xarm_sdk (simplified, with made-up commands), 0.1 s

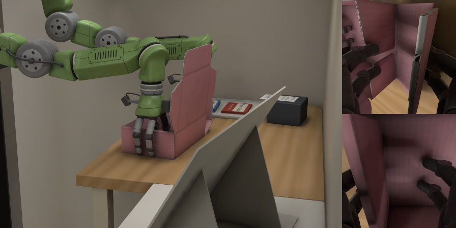R 553 -88 18, 0 -1 -100, 6 100 -1, 62, tips 19 -38 146, 18 40 146, -18 35 146, -18 -38 147. L 563 157 45, -3 -62 -79, 4 78 -62, 58, tips 19 39 147, 18 -35 147, -18 -35 147, -18 36 147. Base. Camera 1074 -1337 464, -34 91 -25, 94 35 0
right.set_servo_cartesian([552.7, -87.7, 17.7, -179.6, 0.2, 176.8])
right.set_gripper_position(417)
right.move_thumb(18.7, -37.6, 146.5)
right.move_index(18.4, 40.4, 146.4)
right.move_middle(-18.4, 35.0, 146.3)
right.move_ring(-18.4, -37.7, 146.5)
left.set_servo_cartesian([562.8, 157.5, 44.9, -141.8, 0.2, 177.1])
left.set_gripper_position(389)
left.move_thumb(18.6, 38.6, 146.9)
left.move_index(18.4, -35.0, 146.6)
left.move_middle(-18.4, -35.1, 146.7)
left.move_ring(-18.4, 36.4, 146.9)
base.move(0.0, 0.0, 0.0)

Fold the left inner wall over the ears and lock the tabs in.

right.set_servo_cartesian([549.9, -87.7, 6.0, -178.1, 0.1, 176.6])
right.set_gripper_position(456)
right.move_thumb(18.4, -35.8, 146.3)
right.move_index(18.4, 46.5, 148.4)
right.move_middle(-18.4, 36.9, 146.4)
right.move_ring(-18.4, -35.0, 146.2)
left.set_servo_cartesian([562.7, 139.5, 63.2, -147.8, 0.5, 177.1])
left.set_gripper_position(380)
left.move_thumb(18.6, 35.5, 146.7)
left.move_index(18.4, -36.7, 147.0)
left.move_middle(-18.4, -36.6, 146.8)
left.move_ring(-18.4, 36.5, 147.2)
